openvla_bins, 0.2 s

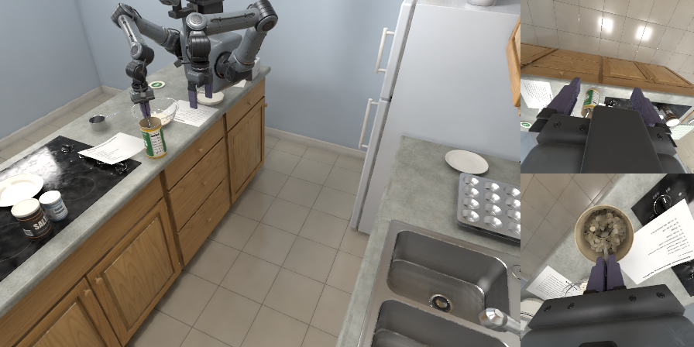R -530 -277 1675, 1 79 62, -84 34 -42, 9. L -228 -286 1394, -7 78 62, -44 53 -72, 94. Base. Camera 2036, 0 -77 -63

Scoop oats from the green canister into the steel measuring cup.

125 122 129 110 134 120 0 128 128 128 128 128 128 255 128 128 128
